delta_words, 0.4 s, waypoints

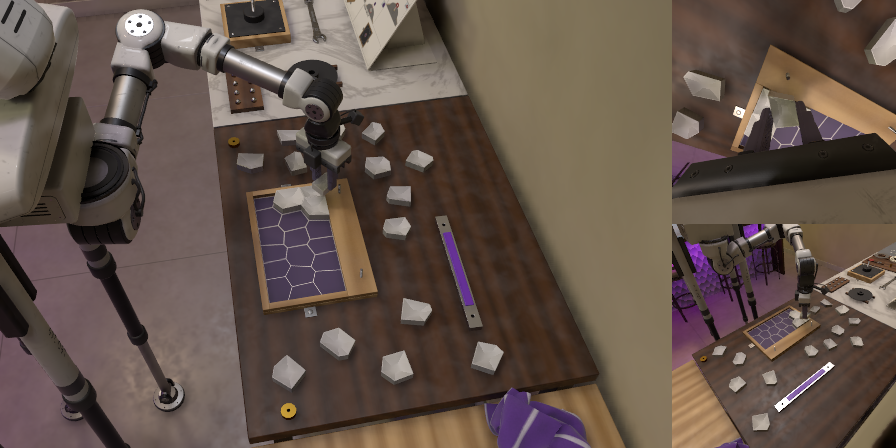R -22 1069 968, 1 100 1, 77 0 -64, 32. Base. Camera 1154, 0 78 62, 100 0 0

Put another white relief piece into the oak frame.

R left 115 down 15 near 5 cw 30 tipleft 1 close 32 B500500500
